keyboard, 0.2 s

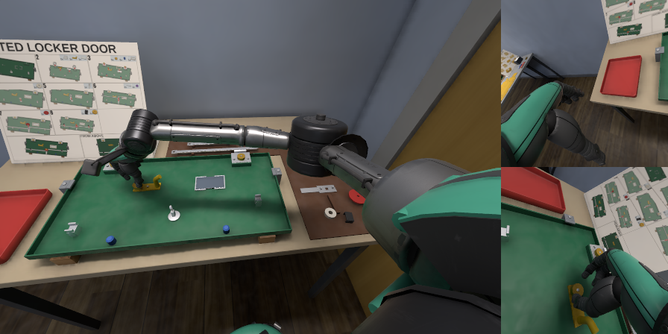R -298 430 369, 0 100 2, -88 -1 48, 18, tips 17 25 124, 15 73 126, 6 43 74, -10 40 66, -21 39 59. L -522 237 27, 0 100 1, 76 1 -65, 96, tips 15 12 123, 21 -106 124, 4 -106 125, -13 -107 122, -28 -104 102. Base. Head -30 40. Camera 497, 4 70 71, 100 -5 0

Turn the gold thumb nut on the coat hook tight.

R> f11 z3
